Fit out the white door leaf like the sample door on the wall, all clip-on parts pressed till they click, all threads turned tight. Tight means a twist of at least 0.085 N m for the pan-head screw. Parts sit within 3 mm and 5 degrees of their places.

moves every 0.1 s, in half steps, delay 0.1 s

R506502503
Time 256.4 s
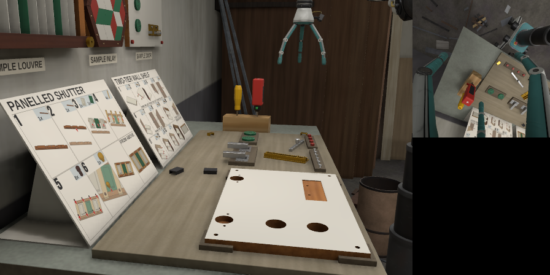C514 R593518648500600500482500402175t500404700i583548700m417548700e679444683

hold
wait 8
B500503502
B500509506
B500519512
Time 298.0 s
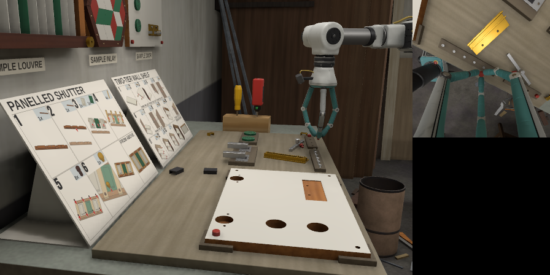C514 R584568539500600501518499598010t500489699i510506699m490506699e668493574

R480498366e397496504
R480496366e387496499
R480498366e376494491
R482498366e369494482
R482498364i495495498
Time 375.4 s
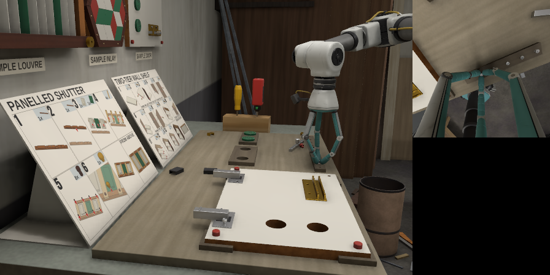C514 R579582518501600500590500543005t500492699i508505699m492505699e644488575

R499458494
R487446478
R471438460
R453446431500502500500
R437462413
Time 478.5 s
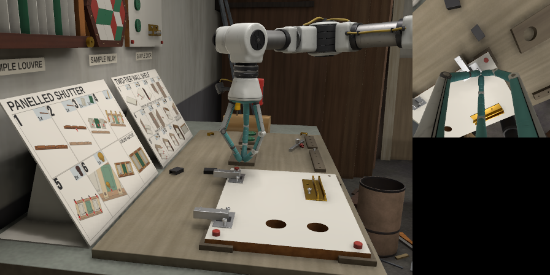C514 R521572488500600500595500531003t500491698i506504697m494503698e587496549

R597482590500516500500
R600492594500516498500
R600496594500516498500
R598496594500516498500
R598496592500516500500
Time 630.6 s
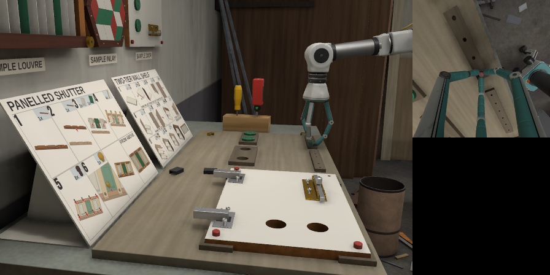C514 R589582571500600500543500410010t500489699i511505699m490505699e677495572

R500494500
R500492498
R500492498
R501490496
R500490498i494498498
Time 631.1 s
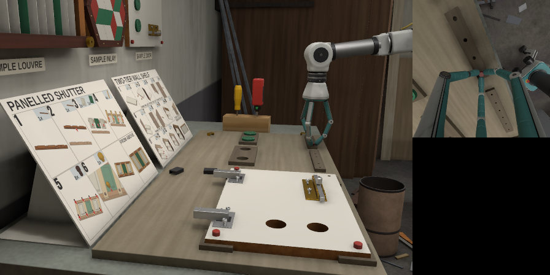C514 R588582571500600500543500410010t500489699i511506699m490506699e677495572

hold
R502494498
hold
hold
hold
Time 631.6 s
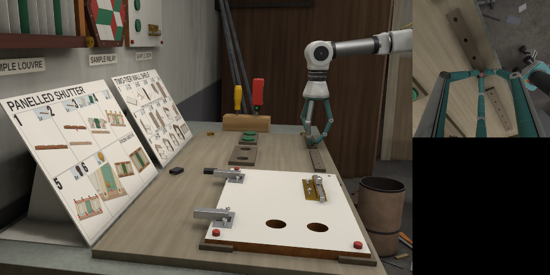C514 R589581571500600500543500410010t500489699i510506699m490506699e677495572

R500490498
R499482496
R490472483
R483468465
R470464437e467504508
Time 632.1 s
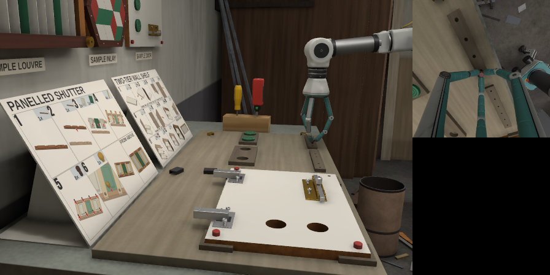C514 R588578570500600500543500410010t500489699i510506699m490506699e677494572

R465466415
R462470394
R463478384
R466484376e428500510
R469490375e420504507
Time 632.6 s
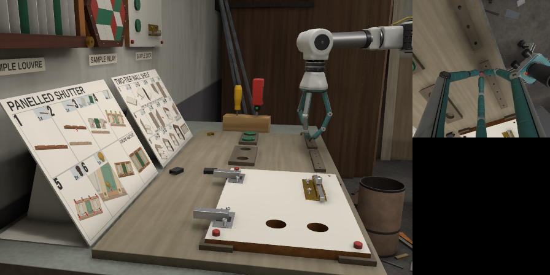C514 R580572551500600501543501410010t500489699i510506699m490506699e668494574

R473492373e418504507
R479494374
R485492373
R491494372
R498496370
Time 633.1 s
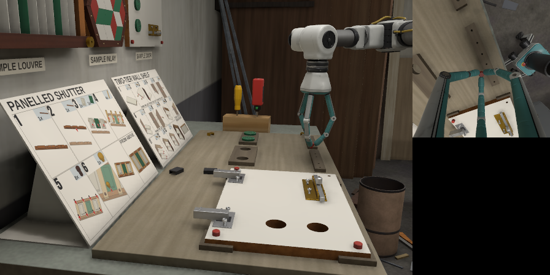C514 R575571524500600501543501410010t500489699i510506699m490506699e649493575

R501498371
R503498371
R505500374
R506504386
R505510402
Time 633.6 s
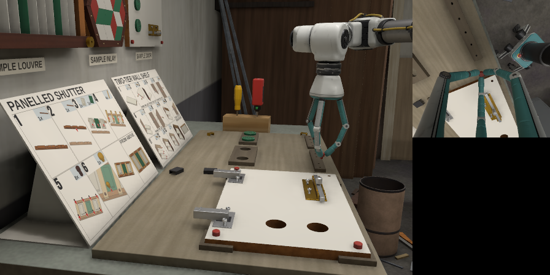C514 R575571497500600501543501410010t500489699i510506699m490506699e625491571

R504516428
R504520454
R503516476
hold
hold
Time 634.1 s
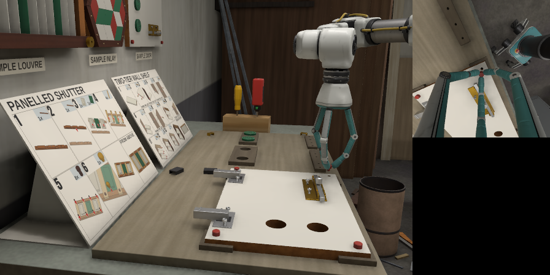C514 R575574485500600501543500410010t500489699i510506699m490506699e610492565

hold
Rt500503500i495496498
hold
hold
R504498499
hold
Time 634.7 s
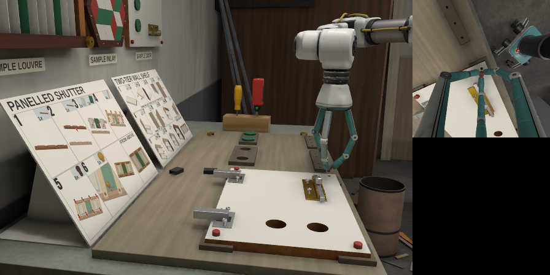C514 R575575484500600500543500410010t500489700i511506699m490506699e610492565

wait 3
R504500501
R506504503i494498498
R508508503
R510510503
R508510503
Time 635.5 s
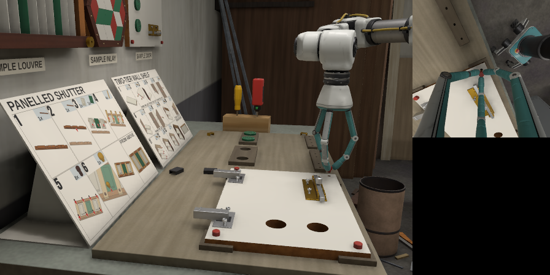C514 R576576485500600500543500410010t500489700i510506699m490506699e610492565

R506512503
R504512501
R502512498
R502510498
R502496498
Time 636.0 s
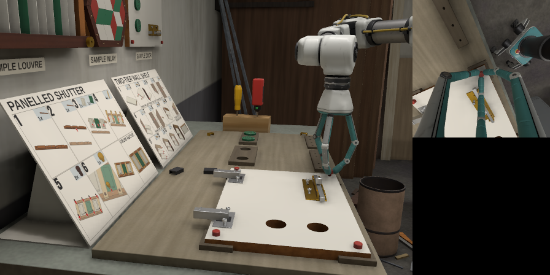C514 R576578486500600500543500410010t500489700i510506699m490506699e611492566

hold
hold
hold
hold
hold
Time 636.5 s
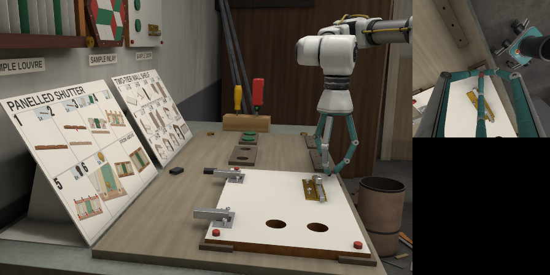C514 R576578486500600500543500410010t500489700i510506699m489505699e611492566

R502496498
R502494498
hold
R501494496
Ri496497499
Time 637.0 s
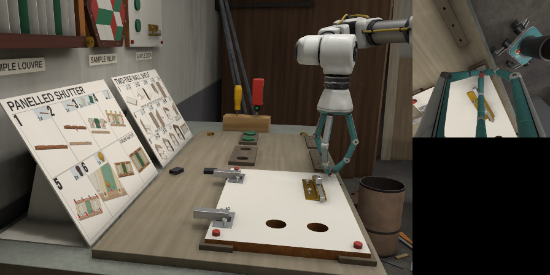C514 R576578486500600500543500410010t500489700i510506699m489505699e611492566

hold
R502498498
hold
hold
R502500498
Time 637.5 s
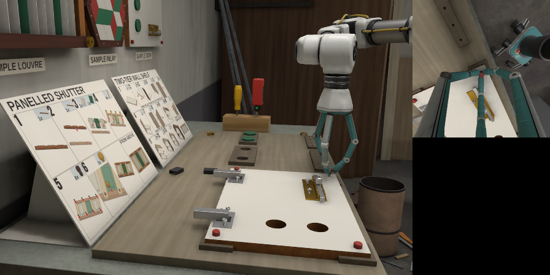C514 R576577485500600500543500410010t500489700i511505699m490505699e611492565

R502506498
R502510498
R504512499i494498498m506498498
R504508499
hold
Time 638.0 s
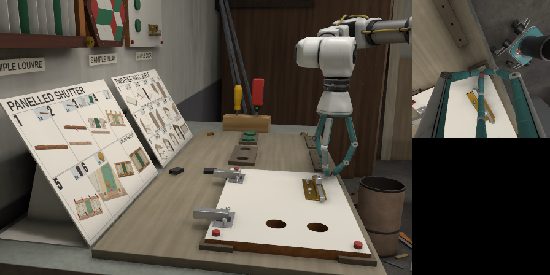C514 R576579485500600500543500410010t500489700i511506699m490506699e611493565

hold
R503498496
hold
Ri495499499
R502498498t500502499i498499499m502499499
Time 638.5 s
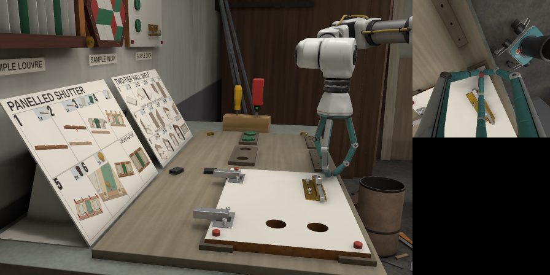C514 R576580485500600500543500410010t500489700i510506699m490506699e610493565

Rt500500499i501500500m499500500
Rt500499500m498501500
Rt500498500i502500500m498501500
Rt500498500i502501500m498501500
Rt500498500i502501500m499501500
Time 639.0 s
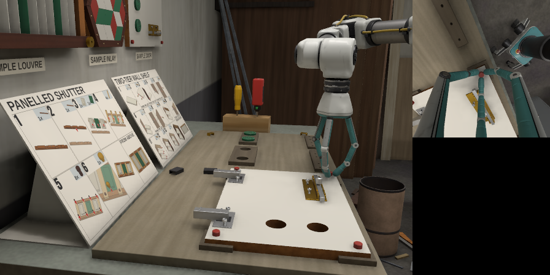C514 R576580485500600500543500410013t500487699i511507699m488507699e611493565

R502490498t500498500i501500500
R502480498
R502478498
hold
Ri500501500
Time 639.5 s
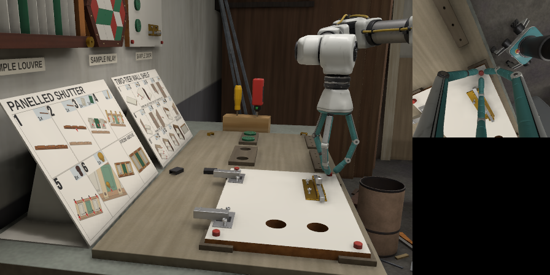C514 R576577485500600500543500410017t500484699i513507699m487508699e611492565

Rm499500500
hold
Rt500501500i499500500m500500501
Rt500505500i496497500m503498500
Rm504498500
Rt500505500i496497500m505497500
Rt500505500i496498500m504498500
Rt500505500i496498500m504498500
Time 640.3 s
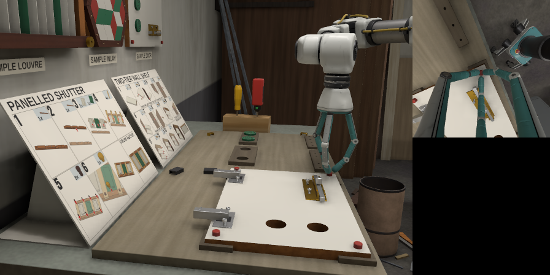C514 R576577485500600500543500410008t500490699i509505699m490505699e611492565

Rt500505500i496498500m504498500
Rt500504500i496498500m504498500
Rt500502499i498499499m502499499
R503500496t500506498i493496497m506496497
R503502496m507496497
R503508496m506496498
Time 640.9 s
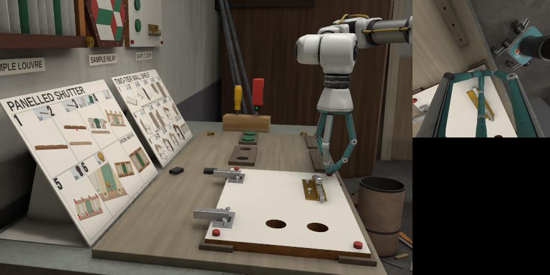C514 R576577485500600500543500410000t500495699i505504699m495504699e611492565

R502514498t500506498i492495497m508495497
R502522498t500513495i484490493m516490493
R502528498t500508497i490494496m510494496
R502532498
R502534498
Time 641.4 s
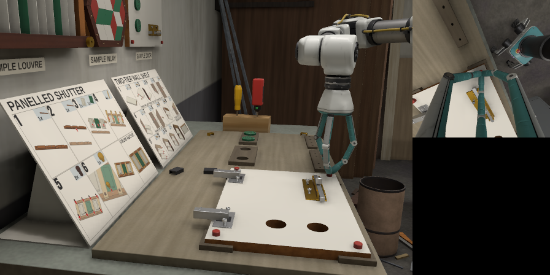C514 R576578485500600500543500410000t500496699i504503698m495503699e610493565

hold
hold
R502526500
R502512500
R502496500
R502480500
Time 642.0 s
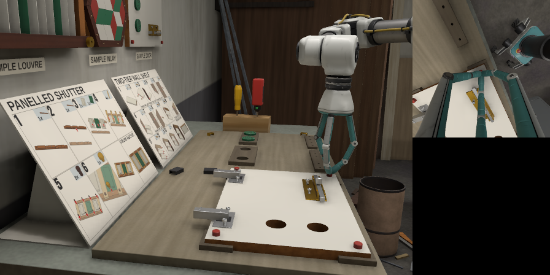C514 R576578485499600500543501410000t500495698i504503698m495503699e611493565

R502474498i491494497
Ri490493496
Rt500509497i489493495m511493495
Rt500510497i487492495m513492495
Rt500511496i486491494m514491494
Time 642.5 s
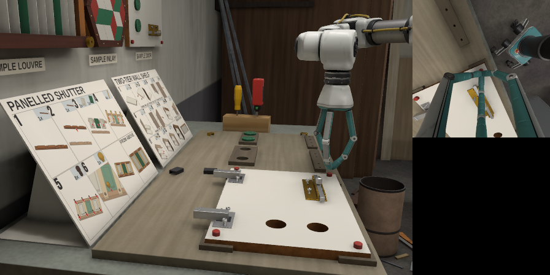C514 R576575485500600500543500410000t500496699i505503699m495503699e611492566

Rt500512495i485490493m515491493
R502488498500502500500t500513494i483490492m516490492
R502466498500508500500t500507498i492494497m508495497
R502438498500518500500t500504499i495496498m505496498
R502412498500526500500t500504499i495497498m505497498
R502398498500530500500
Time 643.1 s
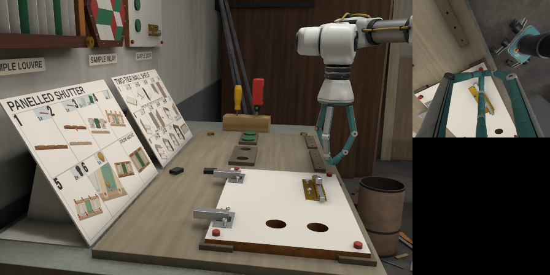C514 R576571485500600500539500408000t500495700i505503700m495503700e611492566

R502398498500528500500t500504498
R502412498500524500500
R504432499500518500500
R505454497502514500500
hold
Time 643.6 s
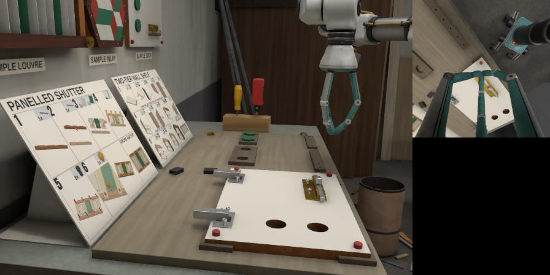C514 R576551485500600500521500402000t500495699i505504700m495504700e611489566

hold
R502496498500500500500
hold
hold
B499497501
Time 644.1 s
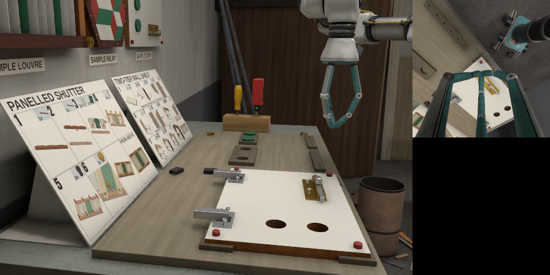C514 R576548485500600500517500402000t500495699i505504700m495504700e610488565

B497488503
B494474506
B492460509
B490450511
B489446512
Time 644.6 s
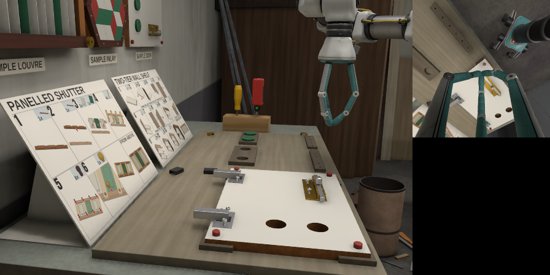C514 R575548491500600501519501402000t500495699i505504700m495504700e609489574

B488448511
B490456510
B492467508
B495480505
hold
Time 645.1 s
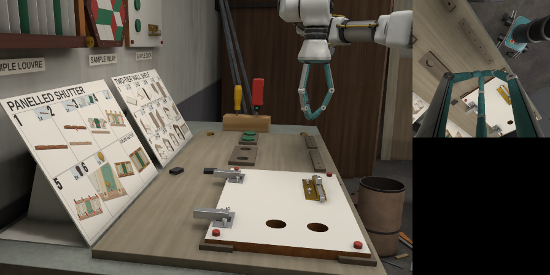C514 R570549517500600499523499403000t500495699i505504700m495504700e600488597

hold
hold
hold
hold
R499502510
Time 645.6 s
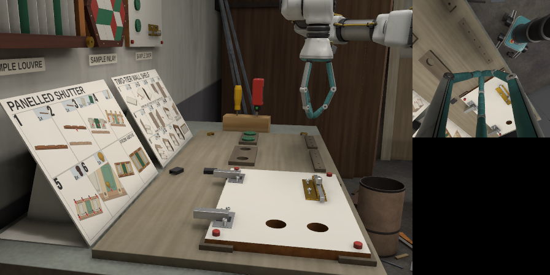C514 R571548515499600501524501403000t500495699i505504700m495504700e598488597

hold
hold
hold
hold
hold
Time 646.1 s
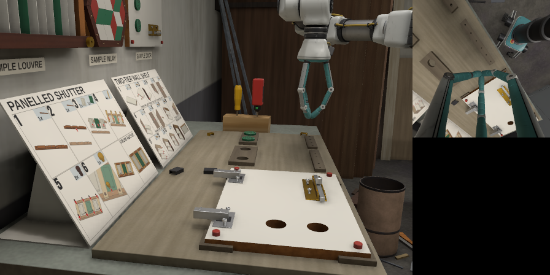C514 R570548517500600500523500403000t500495699i505504700m495504700e600488599

Rt500497501i501501500m499500500
Rt500474506i524514506m476513506
Rt500439507i555531506m446531506
Rt500426500i563536501m438536501
Rt500444495i543524496m457525496
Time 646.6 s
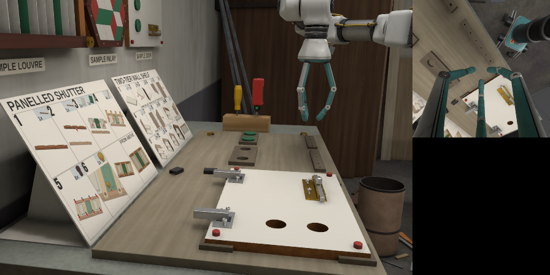C514 R570548517500600500523500403059t500464706i531519706m469518706e599488599

Rt500469493i528516493m472516493
hold
hold
R499492524t500501500i501501499m499501499
R495484550t500507500i495497500m505497500
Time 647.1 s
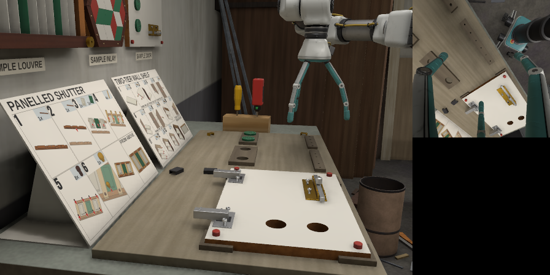C514 R570548517500600500523500403175t500404700i582548700m418547700e599488599

R490476585t500512500i490494500m510494500
R489470608t500511500i491494500m510494500
R485466621t500511500i491495500m509495500
R485466625t500511500i491495500m509495500
R485466627t500511500i491495500m509495500e595510527
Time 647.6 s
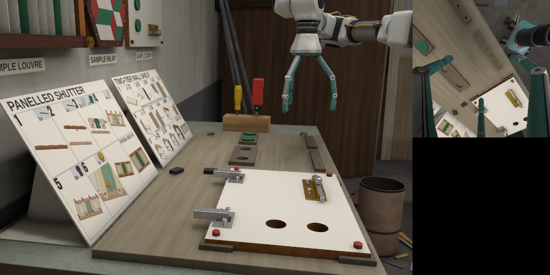C514 R567544534500600500523500403150t500419700i571541700m430541700e616489606

R485466627t500511500i491495500m509495500e582514519
R485464627t500511500i491495500m509495500e573512514
R485466627t500511500i491495500m509494500
R485468627t500511500i491495500m509494500
R485470627t500511500i491494500m510494500e564454507
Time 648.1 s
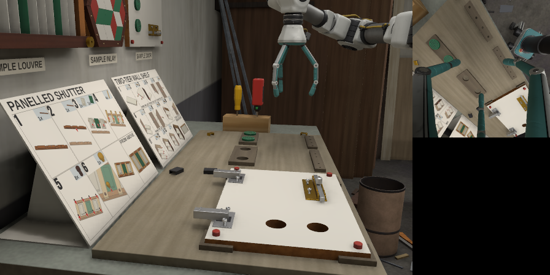C514 R563537562500600499523499403115t500438700i556533700m445532700e633491610

R485472627t500511500i491494500m510495500e556428502
R484474629t500512500i490494500m510495500e555418499
R484476631t500512492i490495500m510494497e537428495
R482478631t500507495i490494492m510494489e521450495
R482484631t500504491i495497497m504498496e505472497
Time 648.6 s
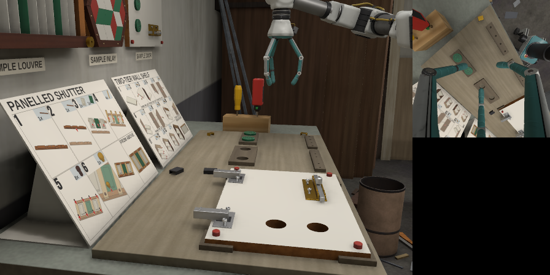C514 R560532587500600499523499403082t500455699i543524700m459524700e644480611

R482488631i496498491m502499494e490492499
R482492631t500505498i494497500m505497500e480500499
R484494631t500500499i499499495m501499496e468504500
R484498629
R485500627i502501496
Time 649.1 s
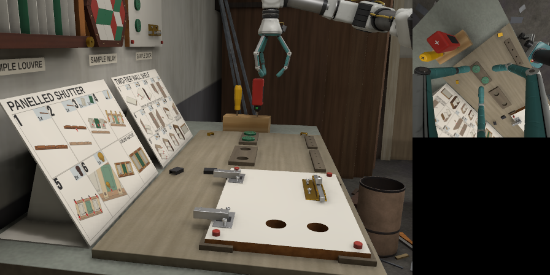C514 R555530619500600499523499403059t500464690i531518693m469518691e643476610

R484502617t500499500
R486502601
R489502577
R494502556
R498500530
